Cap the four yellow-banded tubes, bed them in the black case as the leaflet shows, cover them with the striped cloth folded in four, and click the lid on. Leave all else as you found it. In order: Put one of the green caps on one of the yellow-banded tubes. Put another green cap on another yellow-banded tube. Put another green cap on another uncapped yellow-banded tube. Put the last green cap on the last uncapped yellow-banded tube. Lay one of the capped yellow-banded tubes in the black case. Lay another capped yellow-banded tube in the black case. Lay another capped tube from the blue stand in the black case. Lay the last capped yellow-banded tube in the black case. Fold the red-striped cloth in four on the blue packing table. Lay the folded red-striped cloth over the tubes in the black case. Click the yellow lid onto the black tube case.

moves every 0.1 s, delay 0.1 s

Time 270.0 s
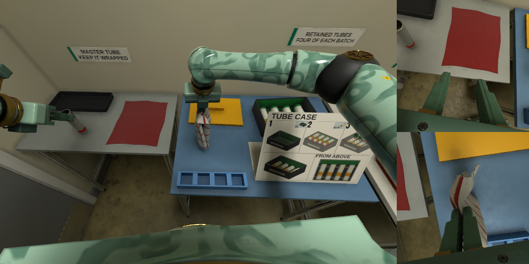C554 R503613356500598521600499504004e568547315 L400593330508582557599500486036e360544235

hold
hold
hold
hold
R500499499
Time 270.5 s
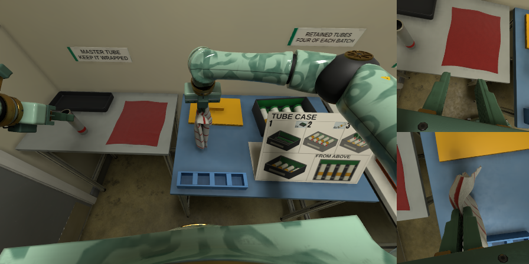C554 R503613356500598521600499504004e568547315 L400593330508582557599500486036e360544235

R500494499e500496499 L500494499e500497500
R500485500e500489498 L500486499e500490499
R500477500e500482498 L501478499e501484499
R500474499e500479498 L501474500e501482500
R501476499e500480498 L500475500e501483500
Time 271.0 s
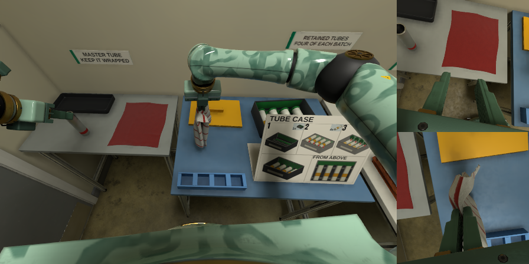C554 R503611357500598521600499504004e568548315 L400591331508582557599500486036e360546236

R501480500e499482498 L500479500e501484499
R500481500e499482497 L500481500e501483499
R500479499e499481498 L500479500e501481499
R500479499e499481498 L500479499e501481499
R500484500e498484497 L500484499e501482499
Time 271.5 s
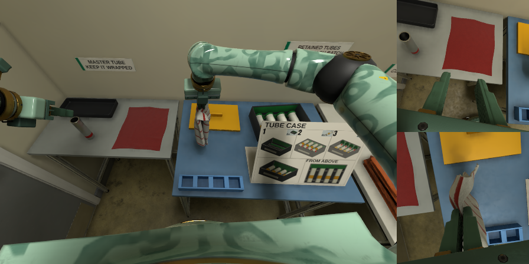C554 R503611358500598521600499504004e567549316 L399591332508582557599500486036e361548237

R500492500 L500492500e501489500
L500498500
hold
hold
hold
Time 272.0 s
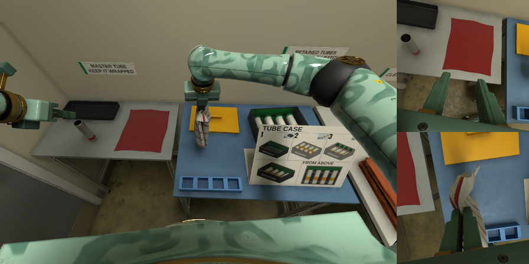C554 R503613358500598520600499504004e567550315 L399593333508582556599500486036e361548238

hold
hold
Re500512498
Re499524495
Re498530493
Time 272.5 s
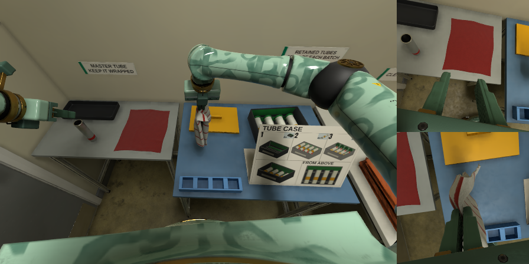C554 R503613358500598521600499504004e567551315 L399593333508582557599500486036e361548238

R500500499500500500500e495529492
Re494529491
Re491528490
Re491524490
hold
